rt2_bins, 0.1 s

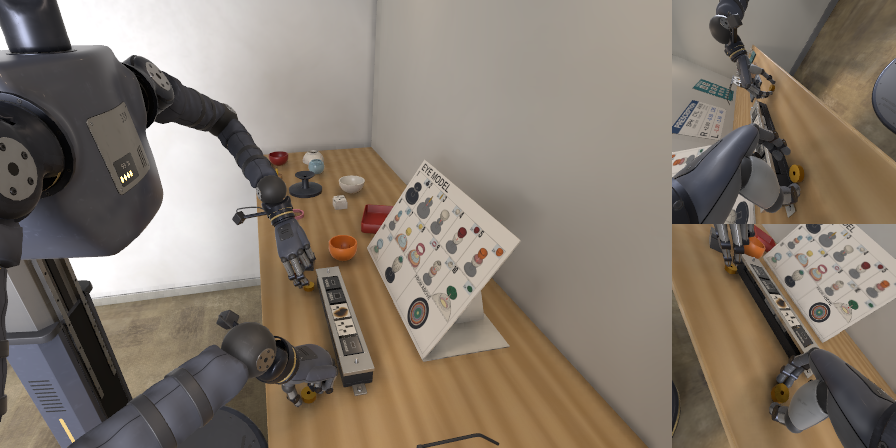R 390 -144 17, 0 0 -100, 78 63 0, 29, tips 15 25 124, 23 68 125, 7 69 124, -10 43 56, -22 42 51. L 375 165 45, 36 0 -93, -9 100 -3, 42, tips 15 -18 124, 24 -75 126, 6 -75 125, -10 -40 66, -22 -39 60. Base. Camera 416 -594 610, 5 87 -49, 100 -6 -1

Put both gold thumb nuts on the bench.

0 128 128 128 128 128 128 149 128 128 128 128 128 128 128 128 128 128 128 129 128 128 129 129 129 128 130 127 119 142 128 128 128 128 128 128 128 128 128 128 128 128 128 128 128 128 128 128
